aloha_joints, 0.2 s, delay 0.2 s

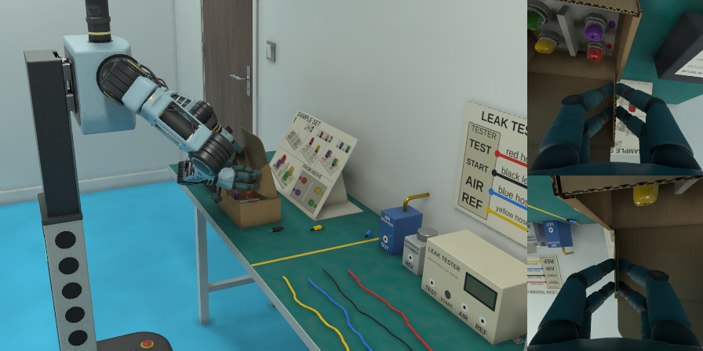R joints 49 29 -111 103 -36 -92 28, 480 -103 155, 98 -10 -20, 11 99 4, 0, tips 19 -4 131, 19 8 131, -19 7 130, -19 -5 130. L joints 48 33 -81 111 16 -83 -4, 488 85 160, 60 5 -80, -13 99 -4, 0, tips 19 6 130, 19 -6 130, -19 -7 130, -19 5 130. Torso joints 813. Base. Camera -181 -1689 831, 37 86 -36, 92 -39 1
[0.840, 0.576, -1.407, 1.933, 0.280, -1.449, -0.066, 0.00, 0.019, 0.006, 0.130, 0.019, -0.006, 0.130, -0.019, -0.007, 0.130, -0.019, 0.005, 0.130, 0.855, 0.513, -1.930, 1.790, -0.620, -1.606, 0.497, 0.00, 0.019, -0.004, 0.131, 0.019, 0.008, 0.131, -0.019, 0.007, 0.130, -0.019, -0.005, 0.130, 0.813, 0.000, 0.000, 0.000]

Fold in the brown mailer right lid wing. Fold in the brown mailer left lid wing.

[0.767, 0.612, -1.530, 1.976, -0.047, -1.395, 0.048, 0.00, 0.019, -0.018, 0.115, 0.019, 0.027, 0.105, -0.019, 0.029, 0.103, -0.019, -0.027, 0.105, 0.796, 0.446, -2.040, 1.600, -0.843, -1.668, 0.643, 0.00, 0.019, 0.022, 0.113, 0.019, -0.028, 0.104, -0.019, -0.028, 0.103, -0.019, 0.026, 0.106, 0.814, 0.000, 0.000, 0.000]
